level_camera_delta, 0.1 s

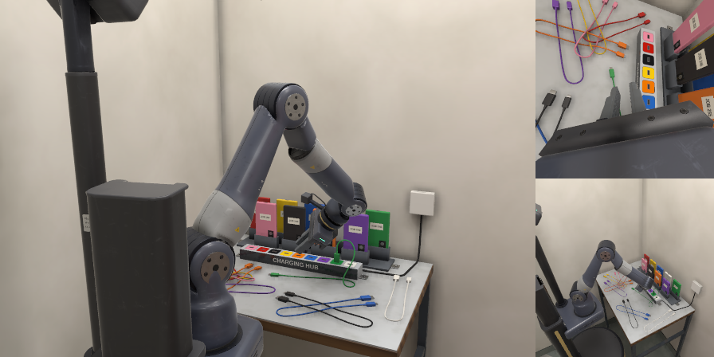R 86 492 1299, -55 72 43, 14 -43 89, 20. Base. Camera 590, 0 22 97, 100 1 0

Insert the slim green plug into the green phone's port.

R488510504476501514500 B500500500
